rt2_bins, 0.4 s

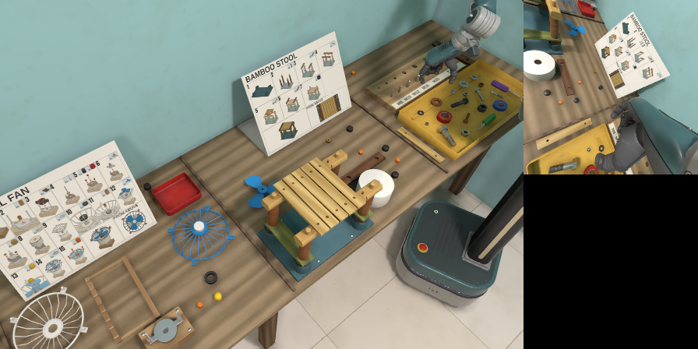R 354 41 266, -23 -7 -97, 95 22 -24, 47, tips 15 5 124, 15 89 124, 6 43 74, -10 40 66, -21 39 60. Base. Camera 321 1265 1181, 29 -53 -80, -87 -49 0

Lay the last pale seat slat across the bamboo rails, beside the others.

0 124 137 74 110 135 71 132 128 128 128 128 128 128 128 128 128 128 128 128 128 128 128 128 128 128
